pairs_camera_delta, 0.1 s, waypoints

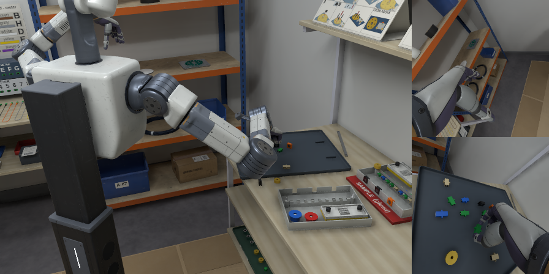R 258 52 1601, 6 90 44, 56 -39 73, 11, tips 15 28 124, 15 66 125, 7 44 68, -10 40 61, -21 40 55. L -406 -413 1689, 6 90 44, -41 42 -81, 96, tips 15 12 123, 21 -106 124, 4 -106 125, -13 -107 122, -28 -104 102. Base. Camera 814, -6 -90 -44

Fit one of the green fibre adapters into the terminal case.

R: position x=+28 y=-26 z=-66 rotation rx=-0.7 ry=-4.6 rz=-2.3 grip=-11 thumb thumb_x=+1 thumb_y=+17 thumb_z=-4 index index_x=+2 index_y=-16 index_z=-5 middle middle_x=+0 middle_y=+0 middle_z=-3 ring ring_x=+0 ring_y=+1 ring_z=-3 little little_x=+0 little_y=+0 little_z=-2 | L: position x=+0 y=+0 z=-1 | base forward=+0 left=+0 turn_left=+0.0
